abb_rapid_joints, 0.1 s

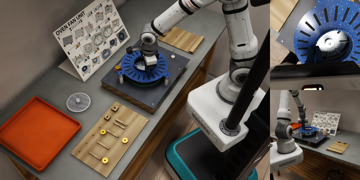R joints -46 17 124 0 39 -28, 350 297 147, 0 0 -100, 96 -28 0, 3. Torso joints 493. Base. Camera -401 826 1170, 52 -32 -79, -52 -85 0
MoveAbsJ [-45.6,16.8,124.2,0.3,38.8,-28.1], vmax, fine, tool0;
g_MoveTo 3.4;
Set_torso [492.8];
Set_base [0.0,0.0,0.0];

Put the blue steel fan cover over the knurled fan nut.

MoveAbsJ [-45.7,17.1,124.5,-0.2,38.0,-27.6], vmax, fine, tool0;
g_MoveTo 0.1;
